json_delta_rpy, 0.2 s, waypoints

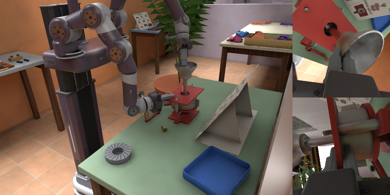R 455 47 130, 61 79 0, 0 0 -100, 12. L 480 153 279, 24 -47 -85, 40 -75 52, 8. Base. Camera 804 -874 622, -43 79 -44, 89 46 -4

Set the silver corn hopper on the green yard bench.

{"right": {"position": {"x": -0.4, "y": 0.4, "z": 5.8}, "rotation": {"roll": 0.7, "pitch": -0.6, "yaw": 0.0}, "grip": 0.00}, "left": {"position": {"x": 0.5, "y": 1.2, "z": 25.0}, "rotation": {"roll": -0.1, "pitch": 0.1, "yaw": -0.2}, "grip": 0.01}, "base": {"forward": 0.1, "left": -0.1, "turn_left": 0.0}}
